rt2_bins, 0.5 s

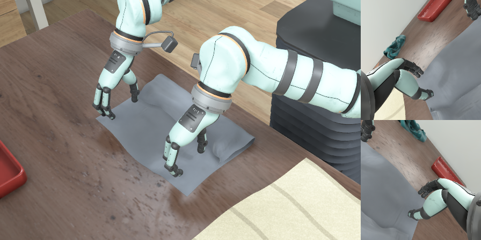R 689 -109 35, -8 2 -100, 100 0 -8, 46, tips 13 10 105, 18 69 105, 3 69 105. L 685 85 33, -7 -1 -100, -100 0 7, 46, tips 13 -10 104, 17 -69 105, 4 -69 105. Base. Camera 1014 500 629, -44 -57 -69, -75 65 -6

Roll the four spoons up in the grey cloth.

0 134 127 125 125 115 130 109 128 128 128 128 128 128 128 128 128 133 130 125 131 115 127 110 128 128 128 128 128 128 128 128 128 128 128 128
